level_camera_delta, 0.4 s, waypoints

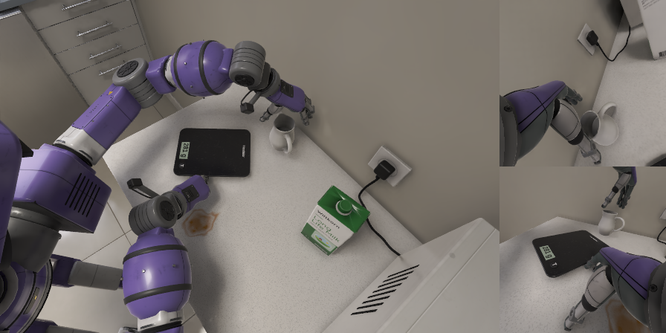R -153 692 331, -26 91 33, 80 0 61, 72, tips 15 -12 123, 16 105 124, 6 44 75, -10 40 66. L 108 576 490, 0 98 21, -100 -1 3, 96, tips 15 12 123, 21 -106 124, 4 -106 125, -13 -107 122. Camera 706, 2 86 51, 100 -2 0

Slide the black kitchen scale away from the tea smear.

R498500503500501500502t500500500i501505498m500499500r500500500 L500499500500500500500
